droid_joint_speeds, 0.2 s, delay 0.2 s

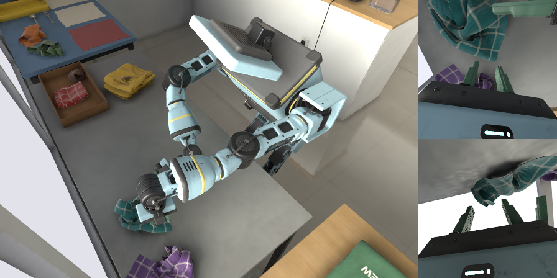R joints 130 -8 -120 74 31 -69 -68, 696 77 65, 93 -2 -36, 1 100 -1, 62. L joints 125 3 -78 13 79 -95 -93, 718 212 79, -1 0 -100, -98 22 1, 38. Torso joints 314. Base. Camera 809 620 954, -37 -53 -76, -82 58 0

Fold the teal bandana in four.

[-0.14, -0.12, -0.04, -0.38, 0.04, 0.16, -0.12, 0.44, -0.18, 0.13, 0.35, 0.28, -0.37, 0.10, 0.15, 0.66, 0.009, 0.000, 0.000, 0.00]
